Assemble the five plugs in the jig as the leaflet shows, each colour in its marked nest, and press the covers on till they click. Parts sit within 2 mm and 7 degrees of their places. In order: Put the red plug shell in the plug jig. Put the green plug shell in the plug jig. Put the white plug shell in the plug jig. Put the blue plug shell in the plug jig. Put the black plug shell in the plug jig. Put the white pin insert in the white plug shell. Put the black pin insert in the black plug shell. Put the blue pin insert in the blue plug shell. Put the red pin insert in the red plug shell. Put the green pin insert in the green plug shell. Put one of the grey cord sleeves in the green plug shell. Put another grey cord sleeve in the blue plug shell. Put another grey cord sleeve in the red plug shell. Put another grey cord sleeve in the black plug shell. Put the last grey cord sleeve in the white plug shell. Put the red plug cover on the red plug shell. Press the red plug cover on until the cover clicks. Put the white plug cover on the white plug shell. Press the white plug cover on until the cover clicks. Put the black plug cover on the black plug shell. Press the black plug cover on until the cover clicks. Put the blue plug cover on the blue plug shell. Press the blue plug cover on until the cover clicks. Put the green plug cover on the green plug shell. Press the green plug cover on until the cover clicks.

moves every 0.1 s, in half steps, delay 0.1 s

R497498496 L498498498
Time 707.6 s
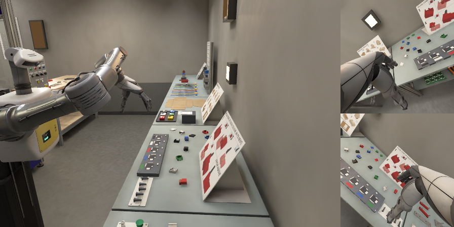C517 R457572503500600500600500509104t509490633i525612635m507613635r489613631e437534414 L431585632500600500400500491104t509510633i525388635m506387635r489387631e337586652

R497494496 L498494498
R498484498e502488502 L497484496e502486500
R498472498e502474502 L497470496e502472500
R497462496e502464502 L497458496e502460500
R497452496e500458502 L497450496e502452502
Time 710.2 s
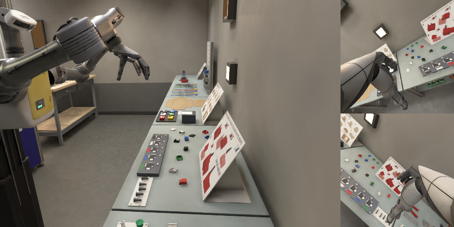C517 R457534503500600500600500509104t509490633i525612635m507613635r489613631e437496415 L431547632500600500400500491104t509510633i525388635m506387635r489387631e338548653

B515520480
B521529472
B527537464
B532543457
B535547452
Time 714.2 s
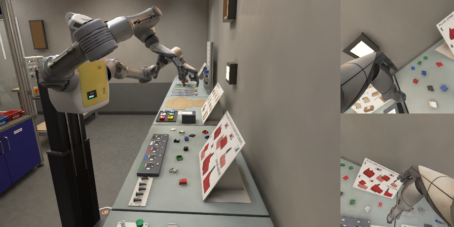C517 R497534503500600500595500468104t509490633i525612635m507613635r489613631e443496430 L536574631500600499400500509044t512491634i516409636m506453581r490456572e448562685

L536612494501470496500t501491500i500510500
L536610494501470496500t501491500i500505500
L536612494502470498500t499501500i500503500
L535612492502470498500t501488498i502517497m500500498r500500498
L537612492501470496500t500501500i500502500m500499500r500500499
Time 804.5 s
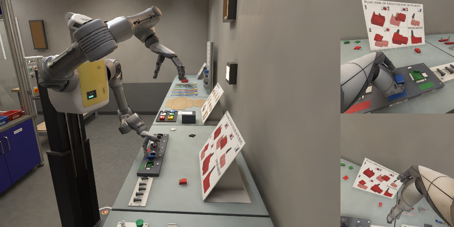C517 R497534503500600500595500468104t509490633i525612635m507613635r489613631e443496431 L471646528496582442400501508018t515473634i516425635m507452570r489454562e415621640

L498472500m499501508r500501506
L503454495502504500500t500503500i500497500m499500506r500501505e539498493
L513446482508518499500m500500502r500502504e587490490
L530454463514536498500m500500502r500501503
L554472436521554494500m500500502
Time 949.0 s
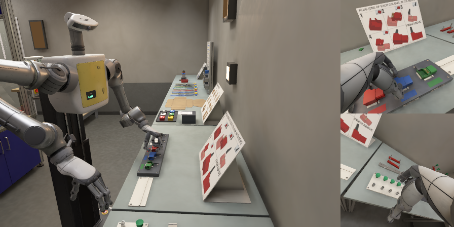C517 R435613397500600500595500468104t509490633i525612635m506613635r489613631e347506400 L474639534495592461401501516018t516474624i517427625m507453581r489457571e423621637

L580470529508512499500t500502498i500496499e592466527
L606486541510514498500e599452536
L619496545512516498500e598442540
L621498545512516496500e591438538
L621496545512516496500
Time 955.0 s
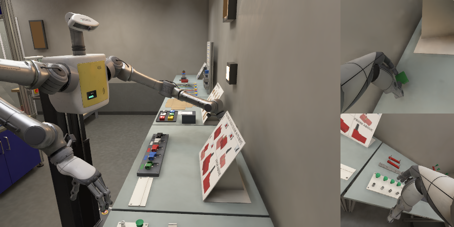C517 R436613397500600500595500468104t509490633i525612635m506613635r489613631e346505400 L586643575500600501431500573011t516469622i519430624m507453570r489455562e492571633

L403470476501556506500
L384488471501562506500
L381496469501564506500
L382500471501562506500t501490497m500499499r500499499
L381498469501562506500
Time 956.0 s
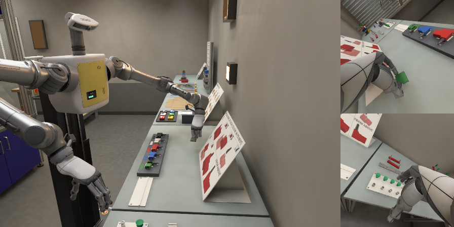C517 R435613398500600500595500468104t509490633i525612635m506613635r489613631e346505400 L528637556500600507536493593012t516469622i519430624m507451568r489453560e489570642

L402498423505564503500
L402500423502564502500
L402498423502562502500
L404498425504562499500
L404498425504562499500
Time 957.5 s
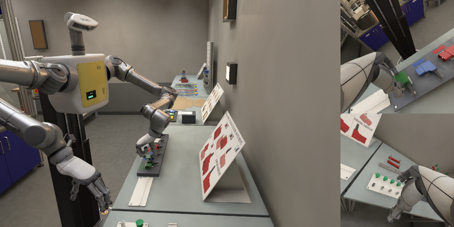C517 R436613397500600500595500468104t509490633i525612635m506613635r489613631e346505400 L468637508514599507598487487012t516469622i518430624m507451568r489453560e494576584

Lm500501502r500501502
hold
hold
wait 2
L500508502500502500500
L502520502502502502500
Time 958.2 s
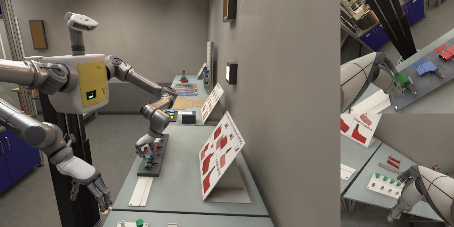C517 R436613397500600500595500468104t509490633i525612635m506613635r489613631e346505400 L468638508513599507598488488012t516469622i518430624m507452570r489454562e494576583

L500524502
L498522502
L498516502
L500510502
L502504500498502500500
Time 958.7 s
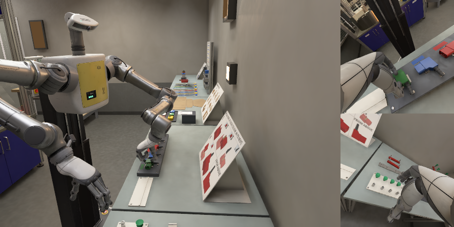C517 R436613397500600500595500468104t509490633i525612635m506613635r489613631e346505400 L468644508512599508598489487012t516469622i518430624m507452570r489454562e492578582

L502500500496502501500
L504500501497502509500
L505502503497500517500
L503502504497500519500
L501502504496500515500t501494499i501506498
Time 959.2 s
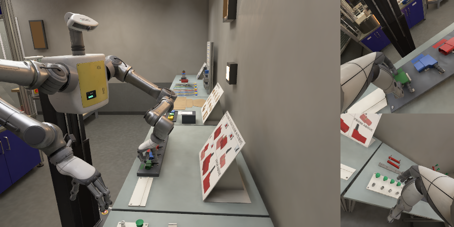C517 R435613397500600500595500468104t509490633i525612635m506613635r489613631e346505400 L469645508504600505599497486012t516469622i518430624m507452570r489454562e492580583

Lt501493499i501507498
Lt501492498i501508497m500500499r500499499
Lt501491498i501509497
Lt502490497
Lt502489497i502510496m500499499r500500499
Lt501492498i501508497
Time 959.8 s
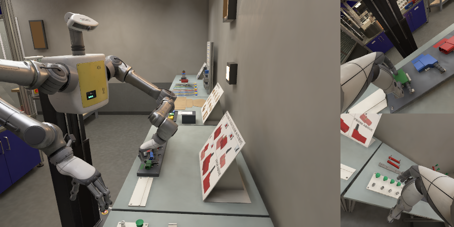C517 R435613397500600500595500468104t509490633i525612635m506613635r489613631e346505400 L469645508499600504599501486012t516469622i518430624m507451568r489454560e492580584

Lt500497499i500503499m500501500
Lt500501500i500499500m500501501r500500501
hold
Lt500502500
Li500498500
Lt500503500i500497500
Lt500502500
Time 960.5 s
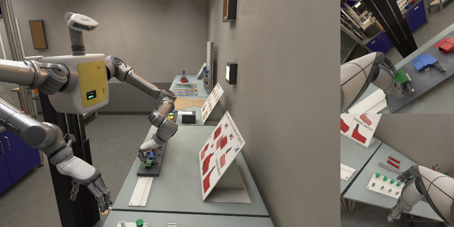C517 R436613397500600500595500468104t509490633i525612635m506613635r489613631e346505400 L469645508499600504599501486015t516471622i518428624m507452569r489454561e492580584

Lt500501500m500500502r500501501
L499490504m500501506r500502505
L501484508t500498500i500502500m499501511r500503510
L503486516500496500500t501495500i500505500
L503492520500492500500i500505500m500500505
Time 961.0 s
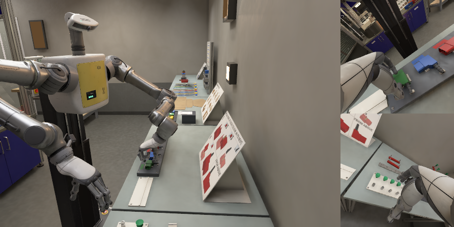C517 R436613397500600500595500468104t509490633i525612635m506613635r489613631e346505400 L469643508499600504599501486015t516472622i518427624m507453577r489457569e492579586

L503502516500492500500t501495500i501505500
L501510508t500498499i500503499
L499510504t501495499i501506498m500500498r500500498
L498508500500504500500t500499500i500501500m500499500r500499500
L497504496500514500500t500497499i500503499r500500499
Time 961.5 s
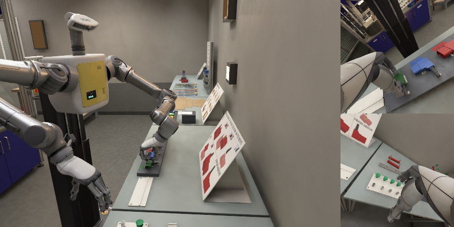C517 R436613397500600500595500468104t509490633i525612635m506613635r489613631e346505400 L470644511499600504600501490005t517465621i519434622m507453579r489457571e492580587

L497504494500520500500t500494499i501506499m500500497r500500497
L499504494t500492498i501508497
L500506498t500493498i501506498r500500497
L497510505500494500500t500497500i500502500m500500497r500500497
L495516509500488500500t499502502i499498502m500500497r500500497
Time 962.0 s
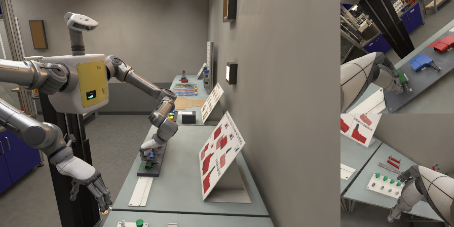C517 R436613397500600500595500468104t509490633i525612635m506613635r489613631e347505400 L470645509499600504598501481000t519457619i520442620m507453576r489457567e492580584

L495518509t499503503i499496503m500500497r500500497
L495522509t499504503i499494503m500500497r500499498
Lt499504503m500499499r500498499
Lt499505503i499493504m500499501r500499501
Lm500500503r500500502
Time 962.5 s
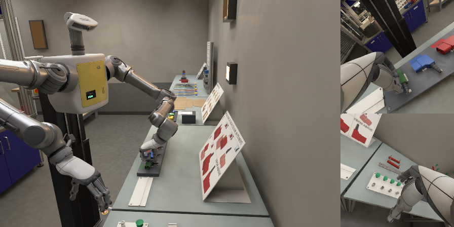C517 R435613397500600500595500468104t509490633i525612635m506613635r489613631e347505400 L470646509500600504599501486000t519459618i520443619m507453572r489455564e492581585

Li498492505m500500503r500501503
L497516509t499505503
L497498509t499506503i498491505m500500502r500501503
L497472509t499507503i498490505m499500502r500501504
L499444506498498500500t498509503i498488503m499500502r500500504
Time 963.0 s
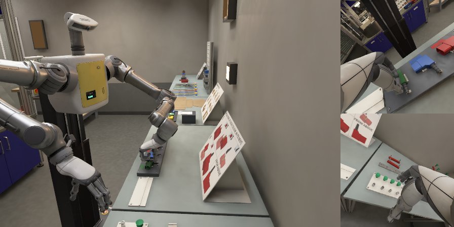C517 R436613397500600500595500468104t509490633i525612635m506613635r489613631e347505400 L469645510500600505599501486001t518463620i519438622m507453575r489456568e492580586

L499424504496500501500t498510502i498489501m500500502r500500503
L496410503t498511501i499489500m500500502e525452504
L496402503498500500500t498512500i499489500m500500502e526448500
L498410502t498511503i499489503m500500503
L498428502498500500500t498510506i499490506m500500502
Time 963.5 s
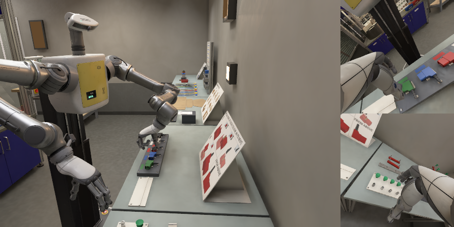C517 R435613397500600500595500468104t509490633i525612635m506613635r489613631e346505401 L469622510500600502599500486026t515478622i517420624m507453579r489457571e499569589

L500454502
L500476502t499504502i500497502
Lt499503501
Lt500501500
hold
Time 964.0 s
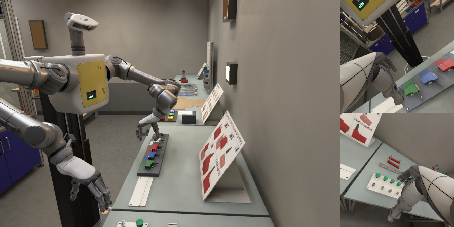C517 R436613397500600500595500468104t509490633i525612635m506613635r489613631e346505401 L469613510500600501599500486039t513487628i516411629m507453580r489457571e500565588

hold
hold
hold
hold
hold
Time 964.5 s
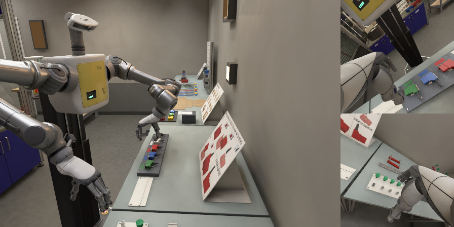C517 R436613397500600500595500468104t509490633i525612635m506613635r489613631e346505401 L469614510500600501599500486039t513487628i516411629m507453580r489457571e500565588

hold
hold
hold
hold
hold
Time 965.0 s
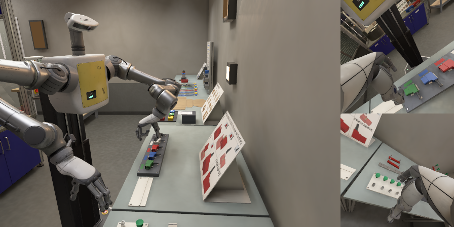C517 R436613397500600500595500468104t509490633i525612635m506613635r489613631e346505400 L469614510500600501599500486039t513487628i516411629m507453580r489457571e500565588

done
